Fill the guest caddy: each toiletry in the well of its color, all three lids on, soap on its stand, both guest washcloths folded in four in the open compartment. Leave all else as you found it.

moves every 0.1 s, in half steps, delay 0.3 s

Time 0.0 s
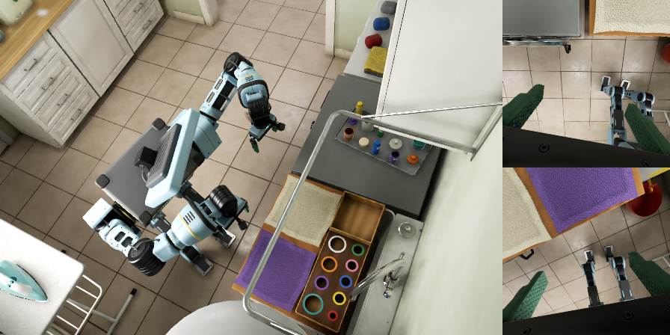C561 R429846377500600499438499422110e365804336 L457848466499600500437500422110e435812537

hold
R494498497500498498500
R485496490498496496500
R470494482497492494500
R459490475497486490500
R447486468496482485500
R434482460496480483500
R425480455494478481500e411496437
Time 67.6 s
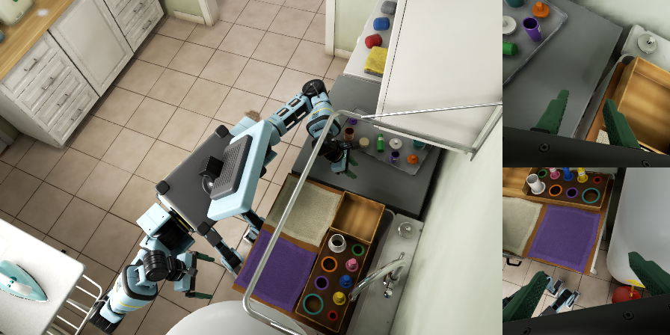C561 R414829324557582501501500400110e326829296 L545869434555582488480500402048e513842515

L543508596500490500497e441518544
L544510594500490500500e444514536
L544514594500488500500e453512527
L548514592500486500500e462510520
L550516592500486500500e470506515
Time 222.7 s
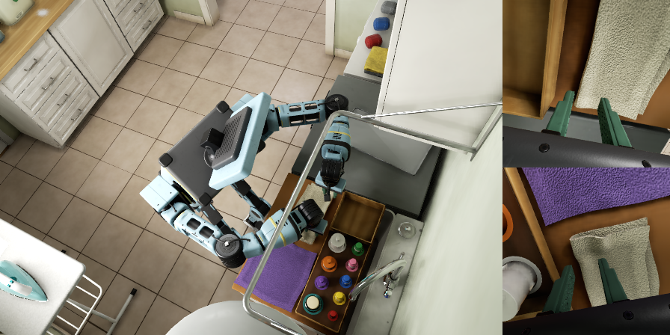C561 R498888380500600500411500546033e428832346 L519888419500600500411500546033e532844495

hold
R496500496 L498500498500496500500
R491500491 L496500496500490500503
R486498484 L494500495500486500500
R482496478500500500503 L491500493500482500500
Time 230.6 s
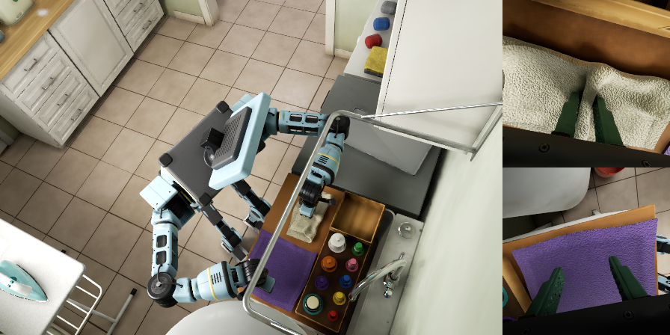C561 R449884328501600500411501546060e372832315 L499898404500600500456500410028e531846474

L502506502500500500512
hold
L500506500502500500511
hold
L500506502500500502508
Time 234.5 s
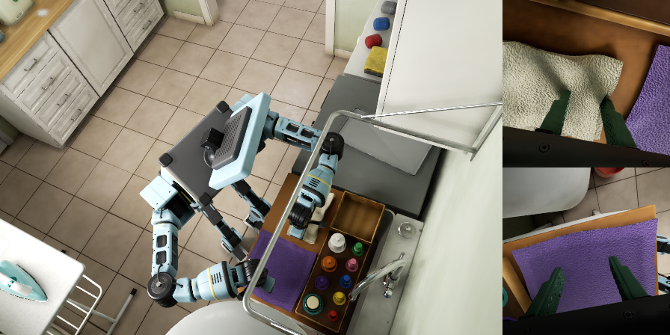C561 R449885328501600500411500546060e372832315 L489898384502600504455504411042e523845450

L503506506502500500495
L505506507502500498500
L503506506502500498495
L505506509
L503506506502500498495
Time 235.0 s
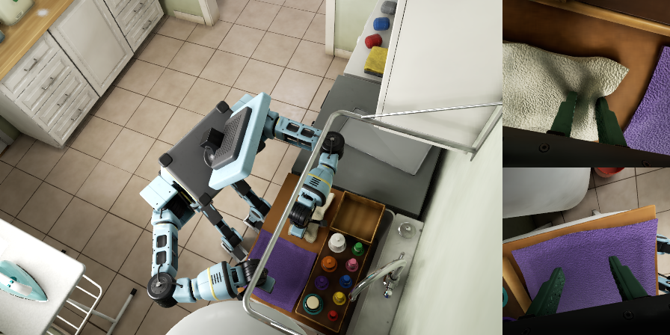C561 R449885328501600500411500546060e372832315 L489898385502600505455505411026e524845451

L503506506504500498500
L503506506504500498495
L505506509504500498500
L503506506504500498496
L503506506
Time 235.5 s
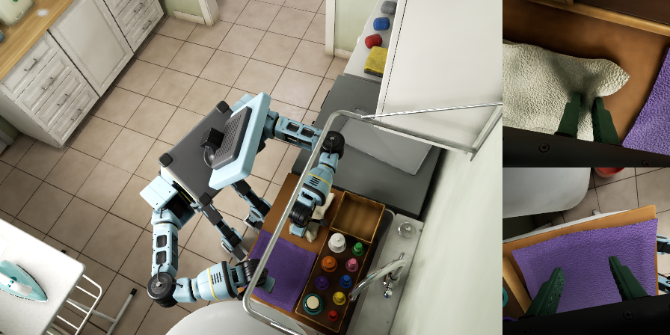C561 R449884328501600500411501546060e372832315 L490898386503600507455507411017e524845451

L502506504502500500497
hold
hold
hold
L502506504502500500497
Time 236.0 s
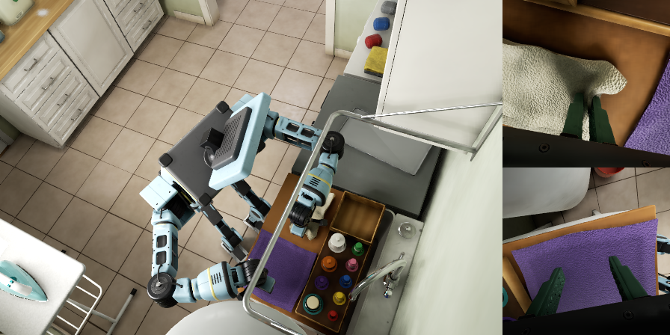C561 R449885328501600500411500546060e372832315 L490898387504600508456509411009e524845451

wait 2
L501496506500500500500
L503484508496500502500
L505472509494500503497e510480521
L505464511493500505500e511478525
L505462511491500505500
L508466515489500507500
L510468519487500507500
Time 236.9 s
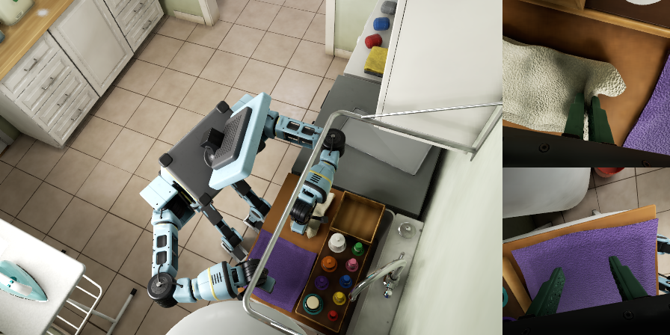C561 R449884328501600500411500546060e372832315 L491895388503600506456507411007e525843453

L512470521487500507500
L512474521489500507500
L512480521489500507500
L510486521487500507500
L510488521487500507500
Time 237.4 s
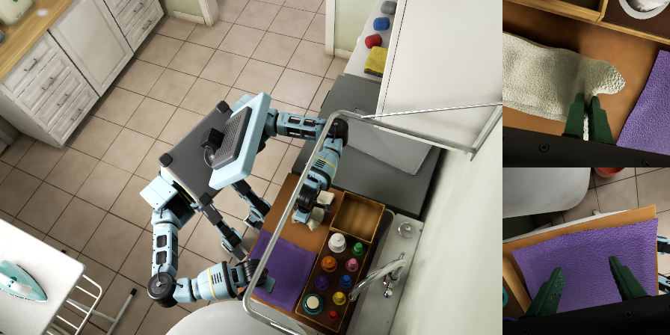C561 R449885328501600500411500546060e372832315 L493886393498600496456495411007e529840464

L510490519487500507500
L510492519487500507500
L510492521487500507500
L510492519487500507500
L508492517489500505500
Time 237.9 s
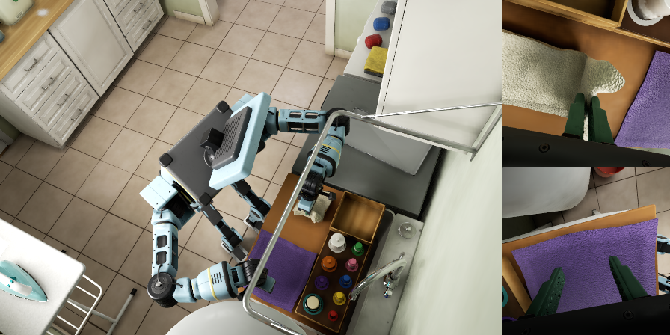C561 R449884328501600500411500546060e372832315 L496881398492598484456482412007e532841476

L507496513493500505500
L503498506
L502498500498500500500
L500500500498500500500
L500500500
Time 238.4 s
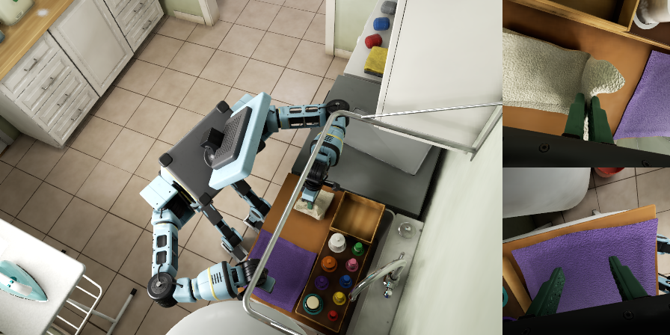C561 R449884328501600500411500546060e372832315 L498880403487596475458471414007e533843488

hold
L502502504496500502500
L505504509494500503500
L507504513491500505500
L506506515489500507500
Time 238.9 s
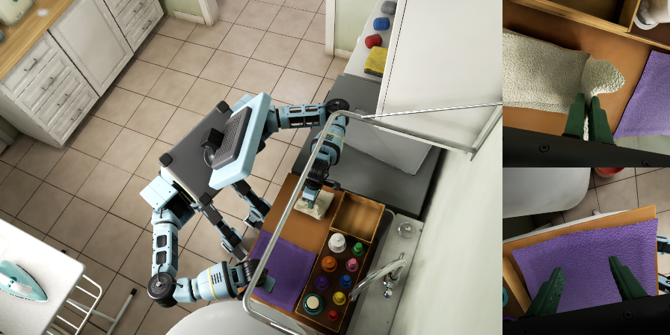C561 R449885328501600500411500546060e372832315 L499879404487596474458470414007e533844489

L508506515487500507500
L508506515487500505500
L506506515487500505500
L507506513489500507500
L507506513489500507500
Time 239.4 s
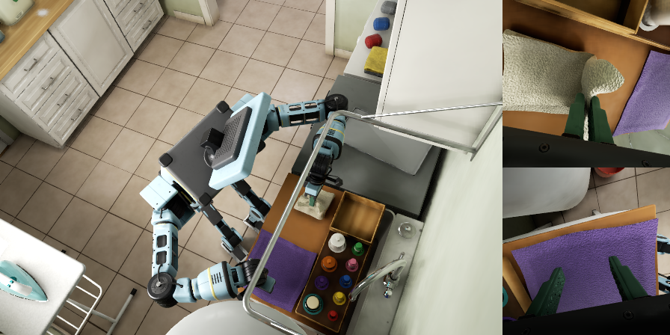C561 R449885328501600500411500546060e372832315 L500881407483593467459463417007e532846498

L507508513487500507500
L506510515487500505500
L506512515489500505500
L507512513489500507500
L507512511489500507500
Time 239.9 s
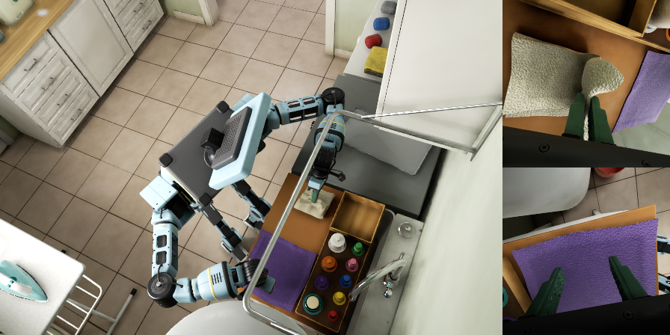C561 R449885328501600500411500546060e372832315 L502882410478588457461452421007e530849509

L507512511487502507500
L505514511487502507500
L505514511489500507500
L505514509489500505500
L505520511489500505500
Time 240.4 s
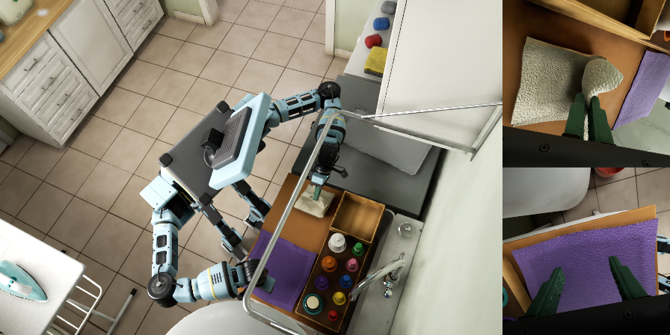C561 R449885328501600500411500546060e372832315 L504886414473580447464440428007e527851519

L505528513489500505500
L505528511491500505500
L505522509492500503500
L504512504
hold
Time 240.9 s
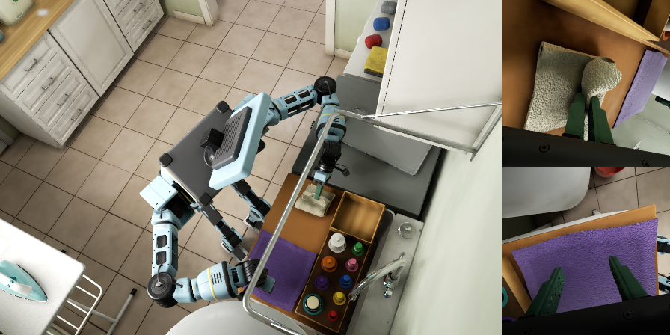C561 R449885328501600500411500546060e372832315 L505891417469573439467432435007e523853528

hold
hold
hold
L498500498
hold
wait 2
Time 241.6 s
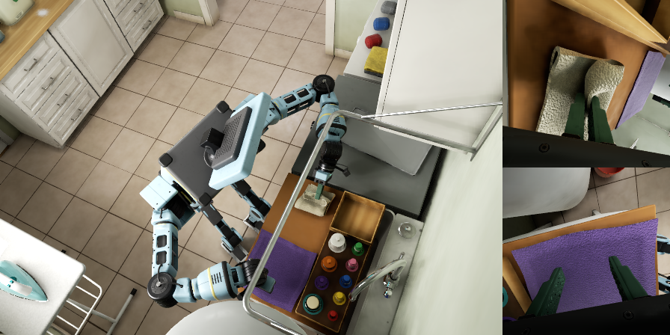C561 R449885328501600500411500546060e372832315 L506894418468571437468429437007e521853530

L498496496500500502513
L497492492
L497494494500500500500
L500498500
L505498511
L510498521
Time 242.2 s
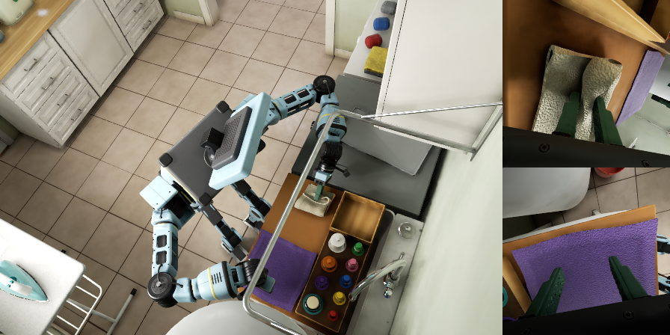C561 R449885328501600500411500546060e372832315 L505893417468570437469429437020e522853529

L515496530
L518494536
L522490541
L522486541502500500504
L515480530506500497500
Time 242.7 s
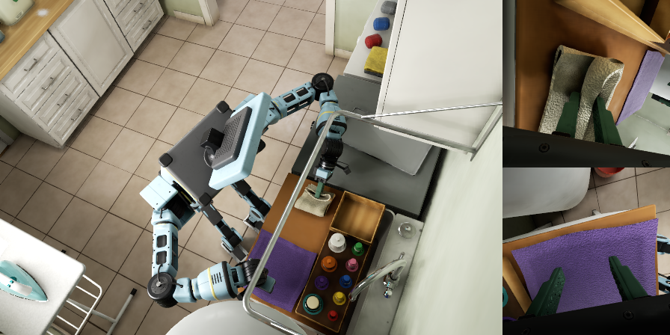C561 R449885328501600500411500546060e372832315 L507892421468570437469429437020e520852533

L508474517513500493508
L502468504519500490500
L497462494525500489507
L492464483528500487500e539498436
L489470475530500485504
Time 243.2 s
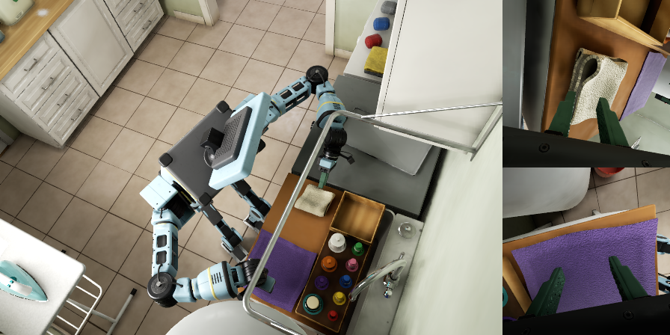C561 R449884328501600500411500546060e372832315 L511888430470574440467433434030e516848539

L485480470530500485500
L484488466530500485505
L484494464528500485500
L482496466526500485500
L483498470521500488500
